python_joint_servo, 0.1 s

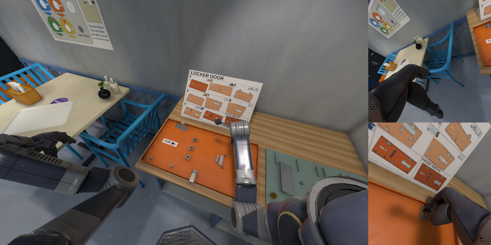R joints 15 18 0 89 -18 -74 30, 515 -375 33, 0 0 -100, 70 -72 0, 0, tips 16 36 125, 16 59 126, 6 43 74, -10 40 66, -22 39 59. L joints -12 50 55 113 -17 -114 -53, 448 351 222, 0 0 -100, -100 0 0, 96, tips 15 12 123, 21 -106 124, 4 -106 125, -13 -107 122, -28 -104 102. Torso joints 606. Base. Camera 111 -14 667, 67 -13 -73, -19 -98 0
right.servo_j([0.266, 0.314, 0.003, 1.550, -0.323, -1.296, 0.528])
right.gripper.move(0.000)
right.move_thumb(0.016, 0.036, 0.125)
right.move_index(0.016, 0.059, 0.126)
right.move_middle(0.006, 0.043, 0.074)
right.move_ring(-0.010, 0.040, 0.066)
right.move_little(-0.022, 0.039, 0.059)
left.servo_j([-0.204, 0.874, 0.961, 1.976, -0.291, -1.994, -0.931])
left.gripper.move(0.096)
left.move_thumb(0.015, 0.012, 0.123)
left.move_index(0.021, -0.106, 0.124)
left.move_middle(0.004, -0.106, 0.125)
left.move_ring(-0.013, -0.107, 0.122)
left.move_little(-0.028, -0.104, 0.102)
torso.move(0.606)
base.move(0.000, 0.000, 0.000)

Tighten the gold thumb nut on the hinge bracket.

right.servo_j([0.462, 0.301, -0.097, 1.584, -0.029, -1.243, 0.091])
right.gripper.move(0.001)
right.move_index(0.016, 0.058, 0.126)
right.move_ring(-0.010, 0.040, 0.067)
